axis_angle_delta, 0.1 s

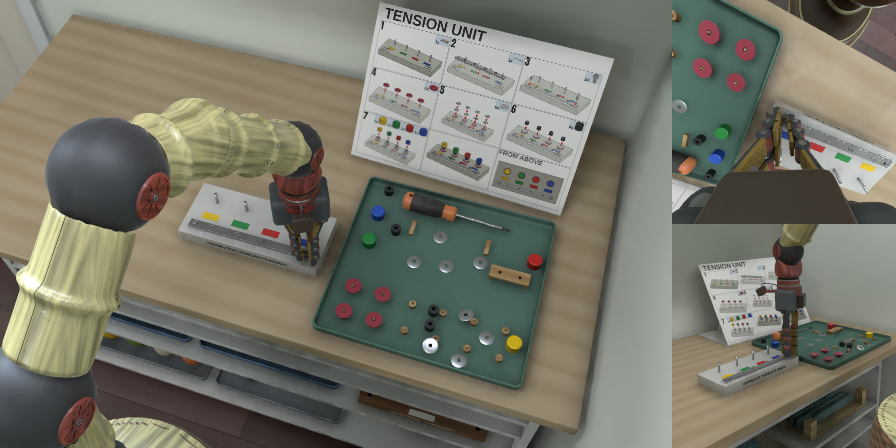R 544 80 53, 0 1 -100, -70 72 0, 8. Camera 35 -401 1153, 44 35 -83, 60 -80 -3

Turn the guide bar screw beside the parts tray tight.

position: -0.2 0.2 0.0; rotation: -0.01 0.01 -1.00 21.5; gripper: 1.5
